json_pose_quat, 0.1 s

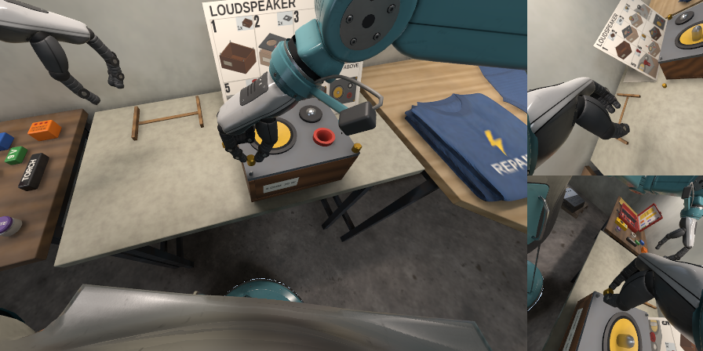R 388 44 168, 0 -1 -100, -7 100 -1, 4, tips 15 33 124, 16 59 126, 7 44 64. L 485 319 214, 0 0 -100, -94 34 0, 35, tips 15 -22 125, 21 -72 125, 4 -72 125. Base. Camera 198 6 426, 51 4 -86, 8 -100 0
{"right": {"position": [0.388, 0.044, 0.168], "rotation": [0.000, -0.034, 0.999, -0.004], "gripper": 0.004, "thumb": [0.015, 0.033, 0.124], "index": [0.016, 0.059, 0.126], "middle": [0.007, 0.044, 0.064]}, "left": {"position": [0.485, 0.319, 0.214], "rotation": [0.003, 0.573, -0.820, 0.001], "gripper": 0.035, "thumb": [0.015, -0.022, 0.125], "index": [0.021, -0.072, 0.125], "middle": [0.004, -0.072, 0.125]}, "base": [0.000, 0.000, 0.000]}

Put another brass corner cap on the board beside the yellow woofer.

{"right": {"position": [0.385, 0.046, 0.159], "rotation": [0.001, -0.040, 0.999, -0.002], "gripper": 0.000, "thumb": [0.016, 0.040, 0.122], "index": [0.017, 0.052, 0.123], "middle": [0.007, 0.045, 0.064]}, "left": {"thumb": [0.015, -0.021, 0.125]}}
